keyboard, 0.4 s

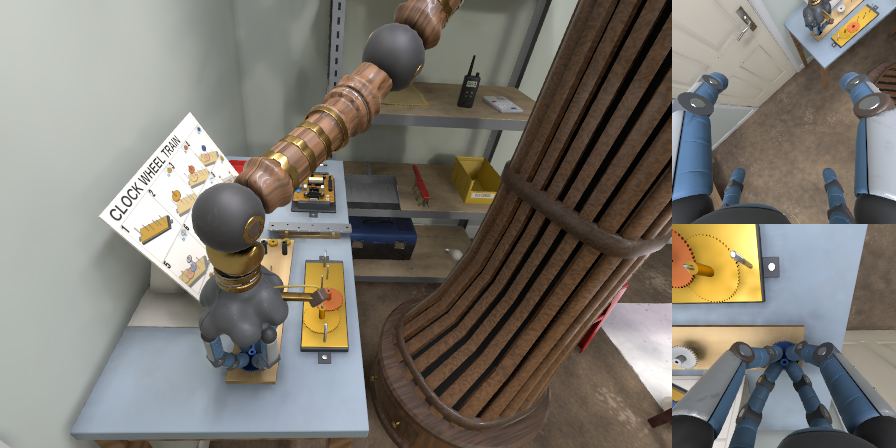R -111 527 319, 0 100 0, -70 0 -71, 14, tips 0 -17 179, 17 0 179, 0 17 179, -17 0 179. L 317 -7 -10, -51 86 -2, -8 -2 100, 195, tips 0 110 179, 110 0 179, 0 -110 179, -110 0 179. Camera 575, 4 61 79, 100 -6 0

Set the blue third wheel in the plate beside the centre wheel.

R> x14 thumb 0 2 0 index -4 0 0 middle 0 -5 0 ring 5 0 0
